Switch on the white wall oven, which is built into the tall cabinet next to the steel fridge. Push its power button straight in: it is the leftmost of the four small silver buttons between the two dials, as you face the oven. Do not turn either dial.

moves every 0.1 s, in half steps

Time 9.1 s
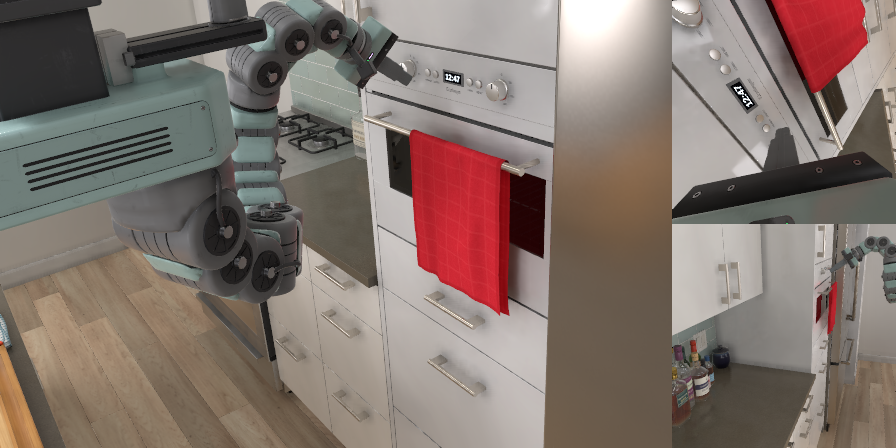C526 R529589577557557560435576490000e459592532

R433502457499500499540
R436502460497502500540
R443502464497502500540
R456502471497502500540
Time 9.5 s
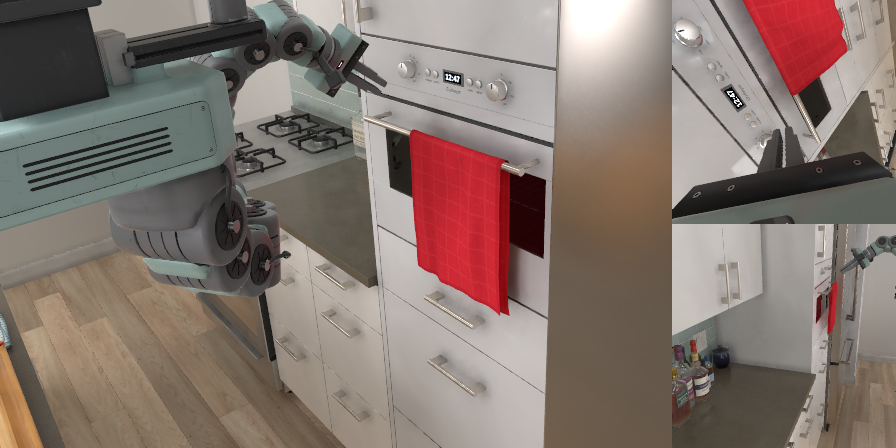C526 R516589569557557560436576489012e440588528

R470502479499502501540
R486500489499502501540
R496498496500502500540
R499498499500500500540
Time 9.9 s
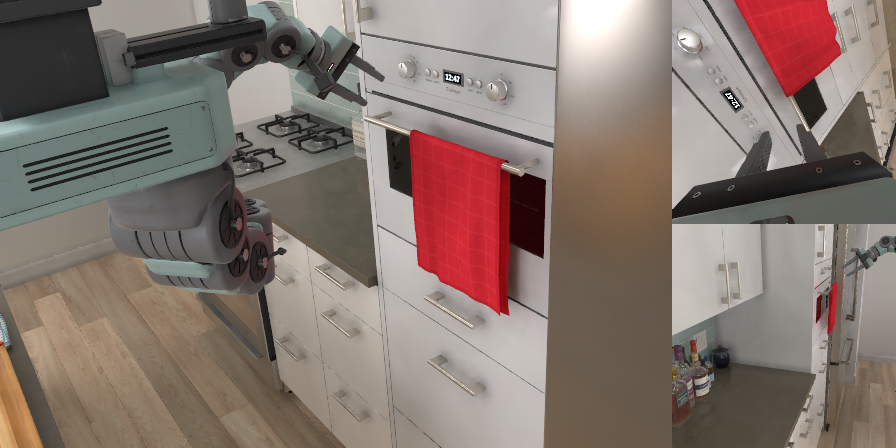C526 R513589567557557559435575490048e434587527

R499500499500500500540
R500500500499500499540
R499500501499500499540
R500500500500500500540
